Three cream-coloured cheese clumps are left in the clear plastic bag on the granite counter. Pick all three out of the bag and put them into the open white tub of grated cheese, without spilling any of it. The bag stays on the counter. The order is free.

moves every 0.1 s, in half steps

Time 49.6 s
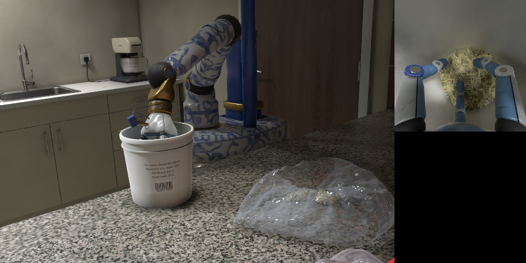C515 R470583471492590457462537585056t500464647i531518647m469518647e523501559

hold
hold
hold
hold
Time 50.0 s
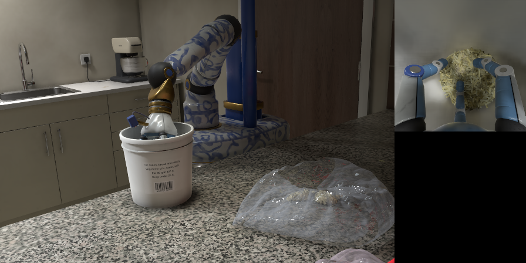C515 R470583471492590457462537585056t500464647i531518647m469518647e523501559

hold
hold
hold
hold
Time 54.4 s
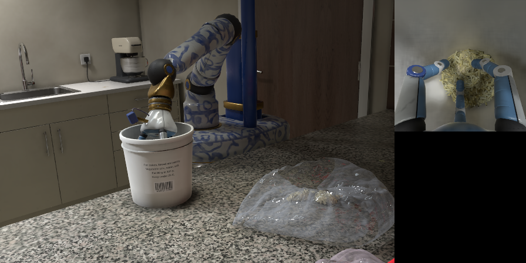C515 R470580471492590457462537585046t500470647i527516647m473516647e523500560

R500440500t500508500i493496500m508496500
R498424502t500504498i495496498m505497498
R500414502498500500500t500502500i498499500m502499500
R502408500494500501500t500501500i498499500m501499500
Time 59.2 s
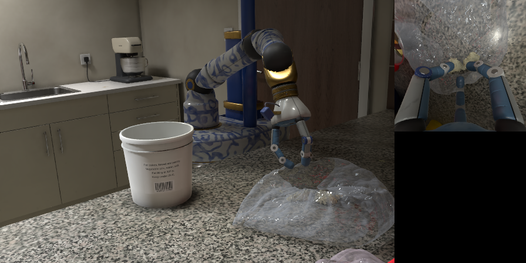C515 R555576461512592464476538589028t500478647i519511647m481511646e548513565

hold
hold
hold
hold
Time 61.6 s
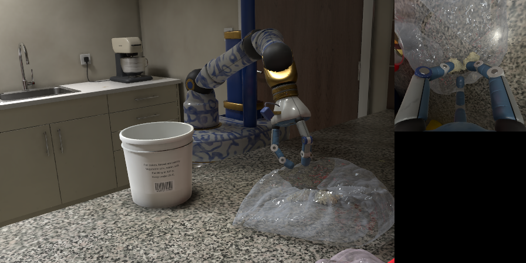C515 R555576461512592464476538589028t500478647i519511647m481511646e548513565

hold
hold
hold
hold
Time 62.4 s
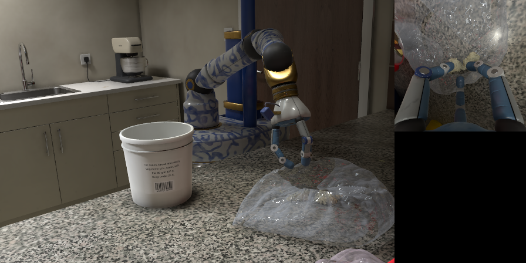C515 R555576461512592464476538589028t500478647i519511647m481511646e548513565

hold
hold
hold
hold
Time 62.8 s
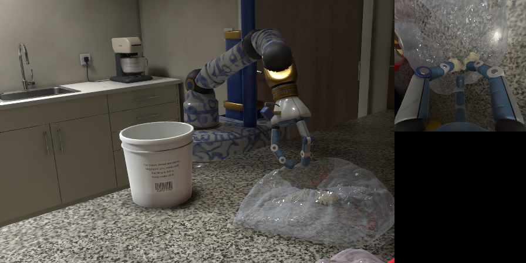C515 R555576461512592464476538589028t500478647i519511647m481511646e548513565

hold
hold
hold
hold
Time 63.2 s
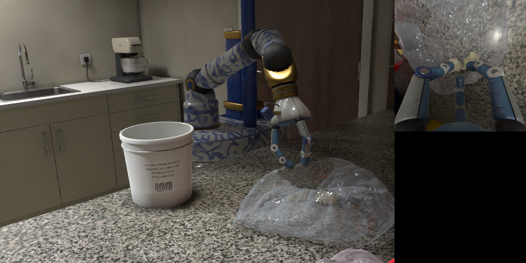C515 R555576461512592464476538589028t500478647i519511647m481511646e548513565

hold
hold
hold
hold
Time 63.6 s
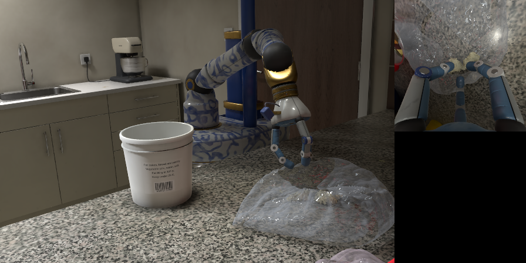C515 R555576461512592464476538589028t500478647i519511647m481511646e548513565

hold
hold
hold
hold
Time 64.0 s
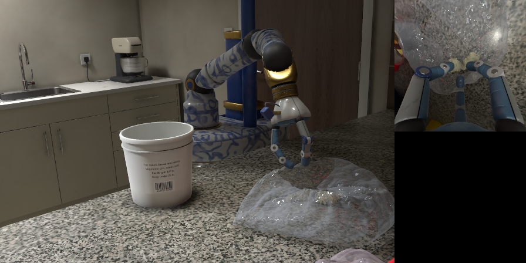C515 R555576461512592464476538589028t500478647i519511647m481511646e548513565

hold
hold
hold
hold
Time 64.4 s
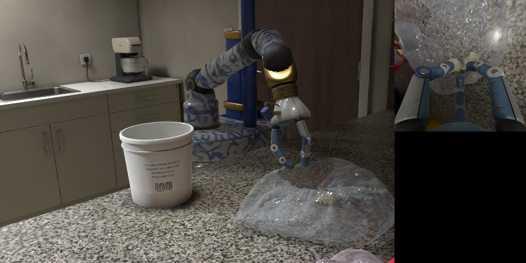C515 R555576461512592464476538589028t500478647i519511647m481511646e548513565

hold
hold
hold
hold
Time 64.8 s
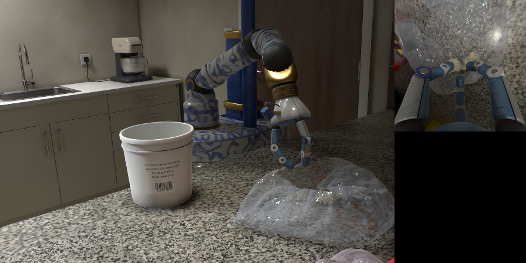C515 R555576461512592464476538589028t500478647i519511647m481511646e548513565

hold
hold
hold
R500506500504504500500t500499500m499500500
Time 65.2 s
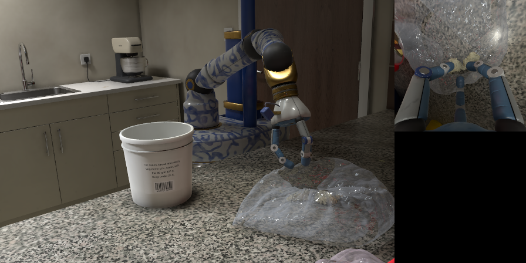C515 R555576461512592464476538589028t500478647i519511647m481511646e548513565

R500516498508508499500t500493500i505503500m494503500
R499528494514512500500t500488500i510506500m490506500
R497536494518516500500i510506500m490506500
R497540494520516502500
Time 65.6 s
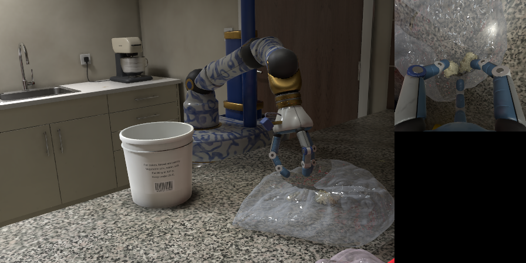C515 R554583460509596473485528595049t500467647i528516647m472516646e546519560

R494536497520512502500m497502500e473570457
R488530499516508502500t500499500e486588463
R501524508512500503500e496582478
R509514509e501550490
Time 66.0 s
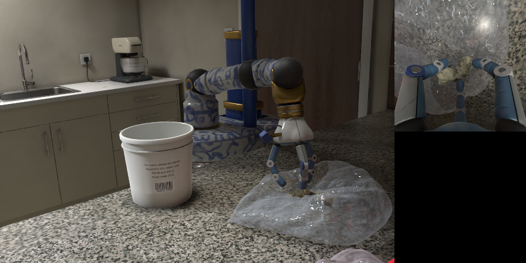C515 R554589461505598483489517598053t500466647i530517647m470517647e543535553

Re502518498
hold
hold
hold
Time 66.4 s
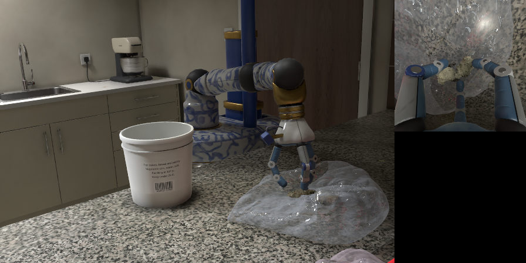C515 R554589461505598483488517598053t500466647i530517647m470517647e543537553

hold
hold
hold
hold
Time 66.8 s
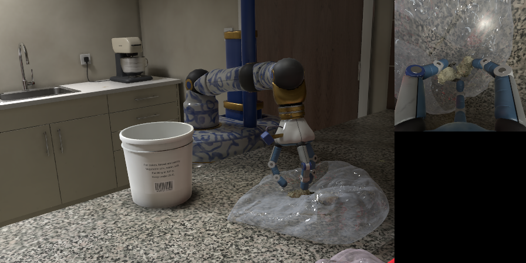C515 R554589461506598483488517598053t500466647i530517647m470517647e543537553

hold
hold
hold
hold
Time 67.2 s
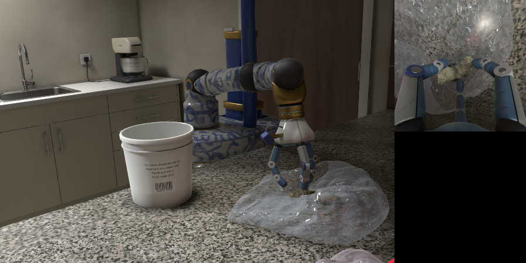C515 R554589461506598483488517598053t500466647i530517647m470517647e543537553

hold
hold
hold
hold
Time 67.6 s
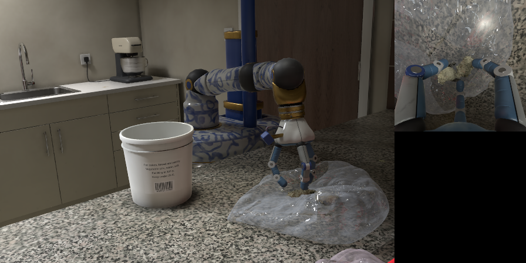C515 R554589461506598483488517598053t500466647i530517647m470517647e543537553

hold
hold
hold
hold
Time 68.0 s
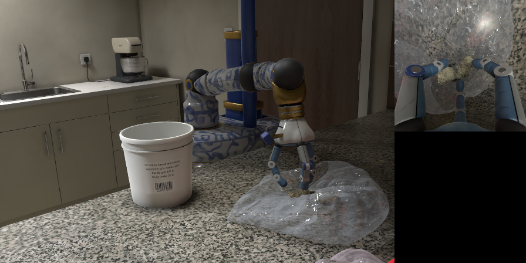C515 R554589461506598483488517598053t500466647i530517647m470517647e543537553

hold
hold
hold
hold
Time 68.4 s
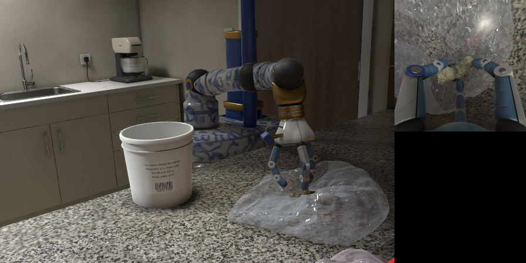C515 R554589461506598483488517598053t500466647i530517647m470517646e543537553

hold
hold
hold
hold
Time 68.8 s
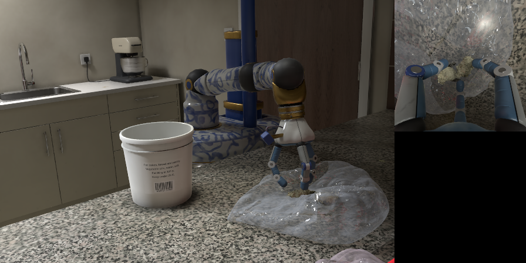C515 R554589461506598483488517598053t500466647i530517647m470517647e543537553

hold
hold
hold
hold
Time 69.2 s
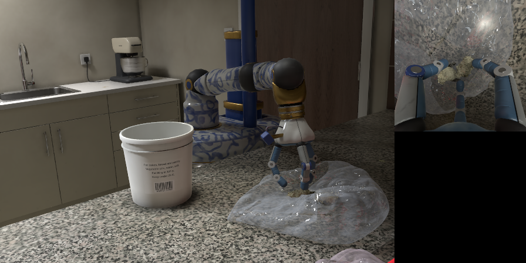C515 R554589461506598483488517598053t500466647i530517647m470517647e543537553

hold
hold
hold
hold
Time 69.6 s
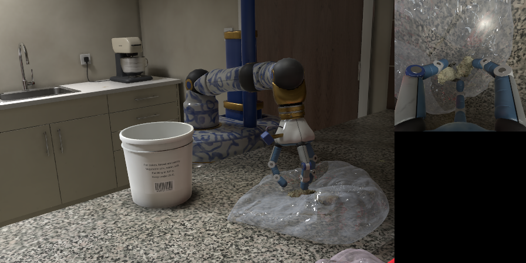C515 R554589461506598483488517598053t500466647i530517647m470517647e543537553

hold
hold
hold
hold
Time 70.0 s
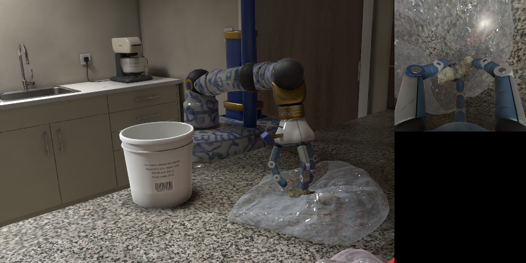C515 R554589461506598483488517598053t500466647i530517647m470517647e543537553

hold
hold
hold
hold
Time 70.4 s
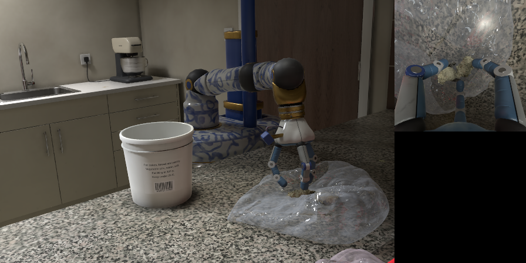C515 R554589461506598483488517598053t500466647i530517647m470517647e543537553

hold
hold
hold
hold
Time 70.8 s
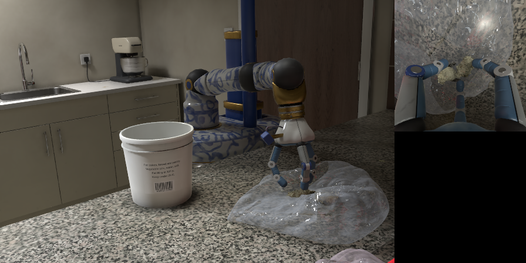C515 R554589461506598483488517598053t500466647i530517647m470517647e543537553

hold
hold
hold
hold
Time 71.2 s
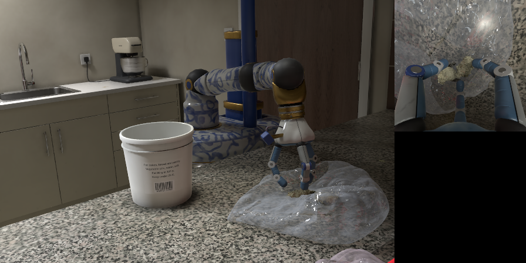C515 R554589461506598483488517598053t500466647i530517647m470517647e543537553

hold
hold
hold
hold
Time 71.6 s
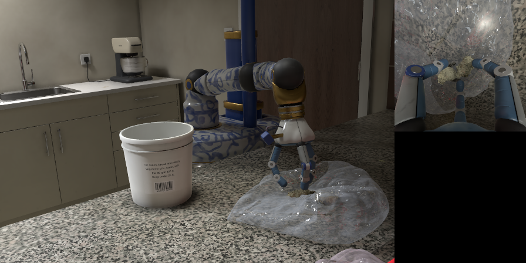C515 R554589461506598483488517598053t500466647i530517647m470517647e543537553

hold
hold
hold
hold
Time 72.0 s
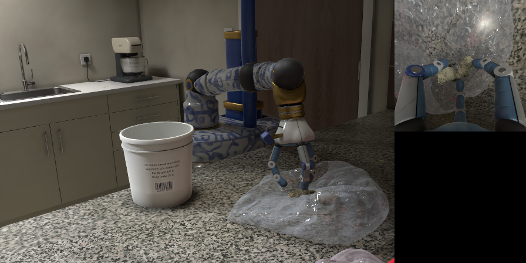C515 R554589461506598483488517598053t500466647i530517647m470517647e543537553

hold
hold
hold
hold
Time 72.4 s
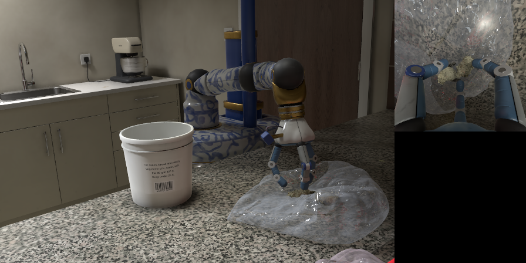C515 R554589461506598483488517598053t500466647i530517647m470517647e543537553

hold
hold
hold
hold
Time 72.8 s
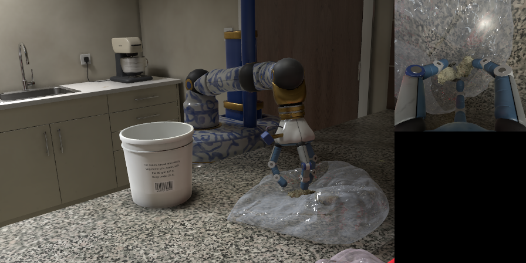C515 R554589461506598483488517598053t500466647i530517647m470517647e543537553

hold
hold
hold
hold
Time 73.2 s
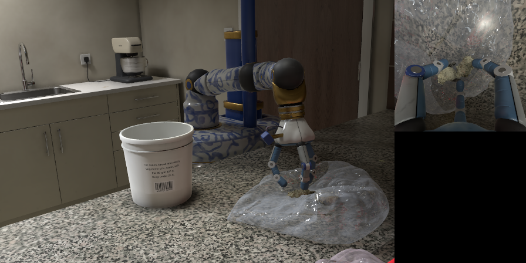C515 R554589461506598483488517598053t500466647i530517647m470517647e543537553

hold
hold
hold
hold
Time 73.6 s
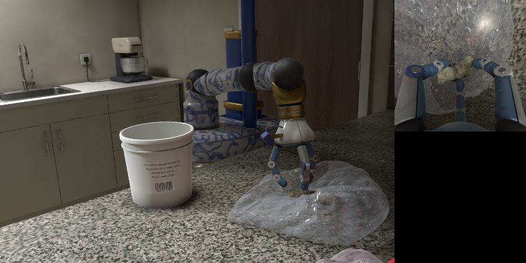C515 R554589461506598483488517598053t500466647i530517647m470517647e543537553

hold
hold
hold
hold
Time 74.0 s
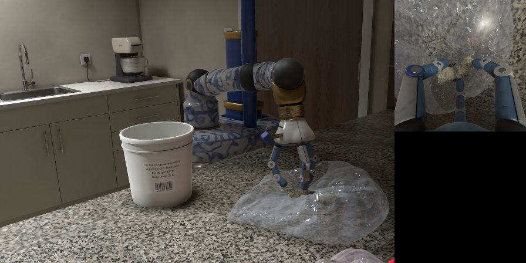C515 R554589461506598483488517598053t500466647i530517647m470517647e543537553

hold
hold
hold
hold
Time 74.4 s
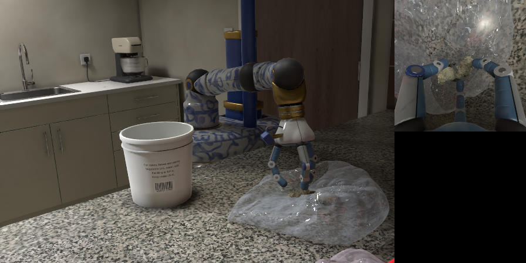C515 R554589461506598483488517598053t500466647i530517647m470517647e543537553

hold
hold
hold
hold
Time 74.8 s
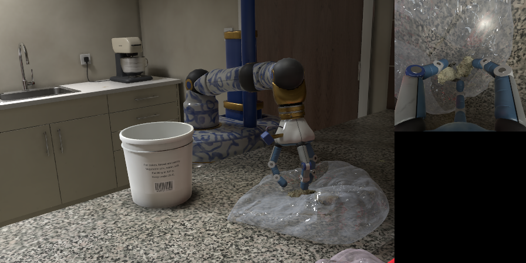C515 R554589461506598483488517598053t500466647i530517647m470517647e543537553

hold
hold
hold
hold
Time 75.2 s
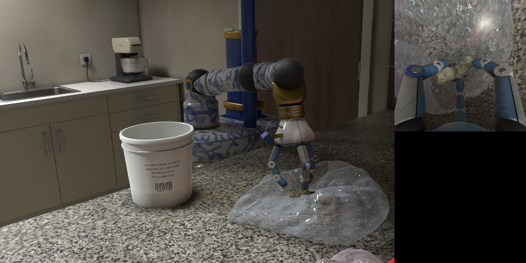C515 R554589461506598483488517598053t500466647i530517647m470517647e543537553

hold
hold
hold
hold
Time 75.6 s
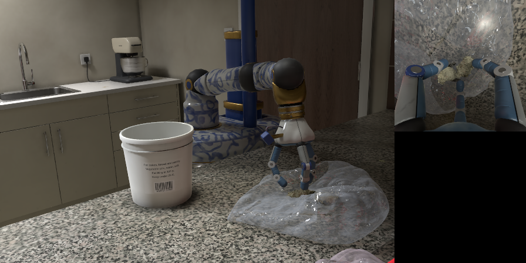C515 R554589461506598483488517598053t500466647i530517647m470517647e543537553

hold
hold
hold
hold
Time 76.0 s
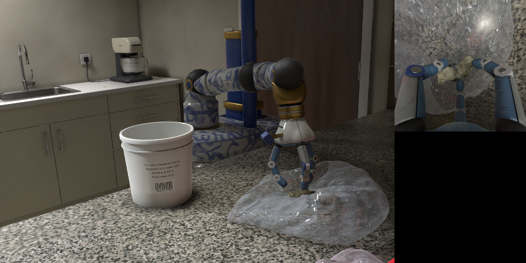C515 R554589461506598483488517598053t500466647i530517647m470517647e543537553

hold
hold
hold
hold
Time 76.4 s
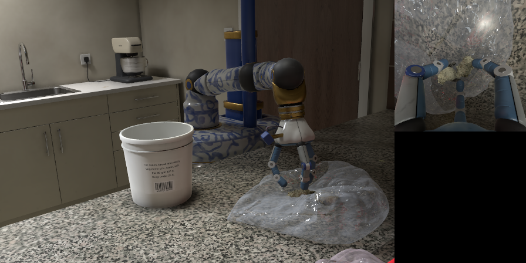C515 R554589461506598483488517598053t500466647i530517647m470517647e543537553

hold
hold
hold
hold
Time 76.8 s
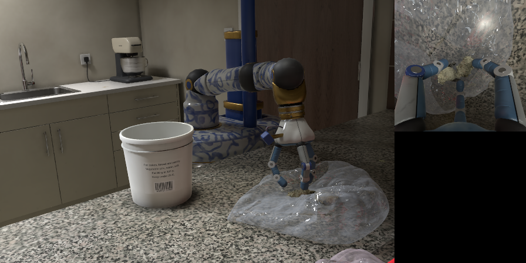C515 R554589461506598483488517598053t500466647i530517647m470517647e543537553

hold
hold
hold
hold
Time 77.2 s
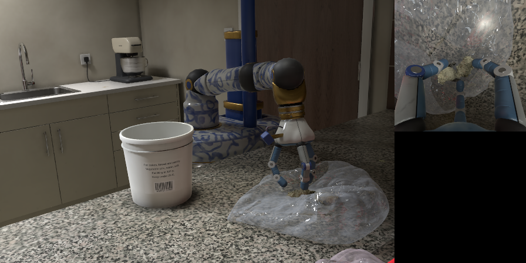C515 R554589461506598483488517598053t500466647i530517647m470517647e543537553

hold
hold
hold
hold
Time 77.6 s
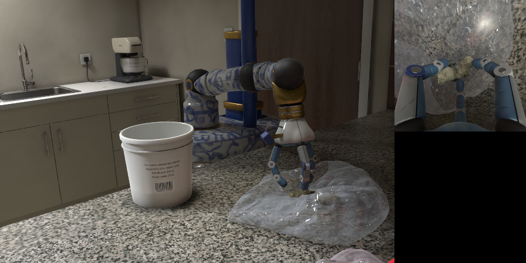C515 R554589461506598483488517598053t500466647i530517647m470517647e543537553

hold
hold
hold
hold
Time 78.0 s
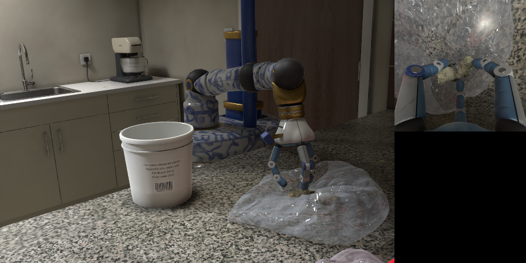C515 R554589461506598483488517598053t500466647i530517647m470517647e543537553

hold
hold
hold
hold
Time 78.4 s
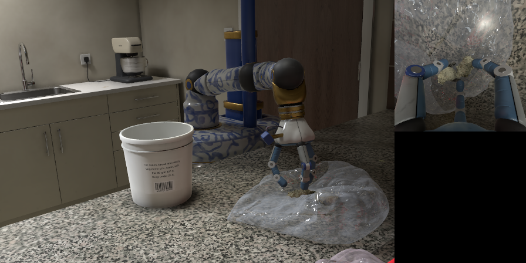C515 R554589461506598483488517598053t500466647i530517647m470517647e543537553

hold
hold
hold
hold
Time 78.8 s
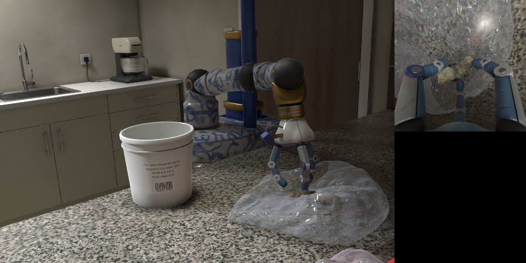C515 R554589461506598483488517598053t500466647i530517647m470517647e543537553

hold
hold
hold
hold
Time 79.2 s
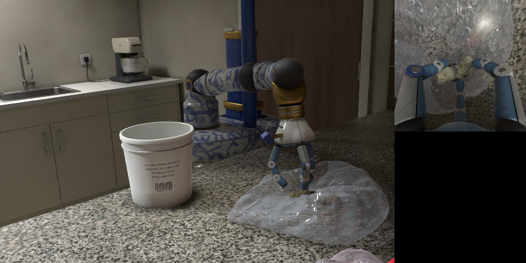C515 R554589461506598483488517598053t500466647i530517647m470517647e543537553

hold
hold
hold
hold
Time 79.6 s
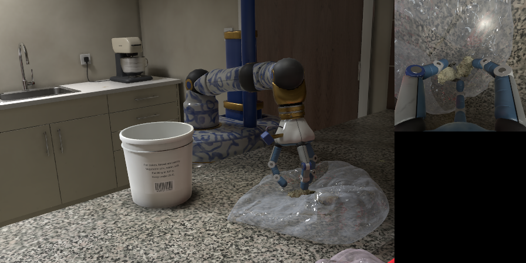C515 R554589461506598483488517598053t500466647i530517647m470517647e543537553

hold
hold
hold
hold
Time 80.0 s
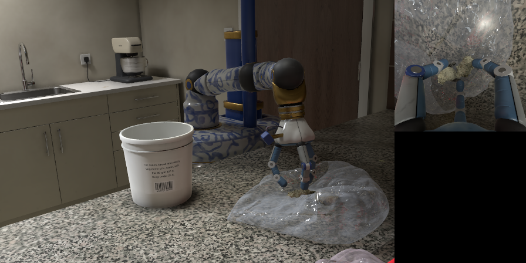C515 R554589461506598483488517598053t500466647i530517647m470517647e543537553

hold
hold
hold
hold
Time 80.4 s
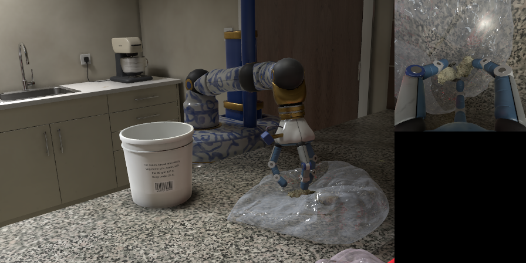C515 R554589461506598483488517598053t500466647i530517647m470517646e543537553

hold
hold
hold
hold
